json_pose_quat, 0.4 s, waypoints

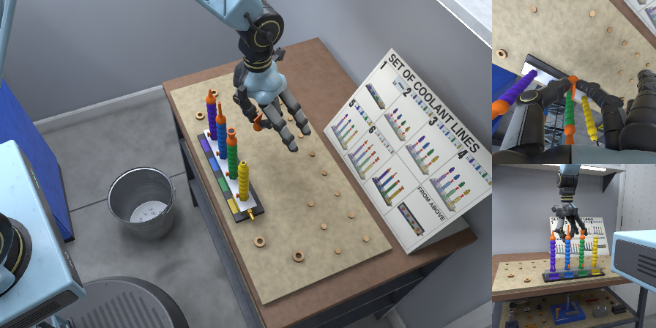R 678 79 185, 3 -4 -100, 34 -94 5, 7, tips 0 -18 175, 30 115 165, 0 13 177, -30 118 162. Base. Camera 298 -450 957, 30 47 -83, 84 -54 0
{"arm": {"position": [0.678, 0.079, 0.185], "rotation": [0.024, 0.985, 0.173, 0.010], "gripper": 0.007, "thumb": [0.000, -0.018, 0.175], "index": [0.030, 0.115, 0.165], "middle": [0.000, 0.013, 0.177], "ring": [-0.030, 0.118, 0.162]}, "base": [0.000, 0.000, 0.000]}

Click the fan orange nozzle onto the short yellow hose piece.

{"arm": {"position": [0.622, 0.028, 0.270], "rotation": [0.020, 0.906, 0.423, 0.012], "gripper": 0.000, "thumb": [0.000, -0.007, 0.171], "index": [0.030, 0.111, 0.167], "middle": [0.000, -0.003, 0.171], "ring": [-0.030, 0.111, 0.167]}}
